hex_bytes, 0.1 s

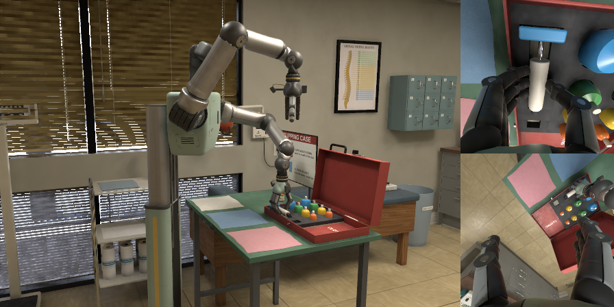R 260 98 1609, 0 100 0, 17 0 98, 126, tips 0 -75 145, 23 74 147, 0 74 147, -23 74 147. L 261 580 1875, 1 100 -1, 93 0 37, 23, tips 0 22 145, 23 -20 147, 0 -19 146, -23 -20 146. Base. Camera 631, 0 15 99, 100 0 0

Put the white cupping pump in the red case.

800800800800800800000800800800800800800800800800800800800800800800800800800EC08008738268007DA80D8007CD80D8007DA80D800800800
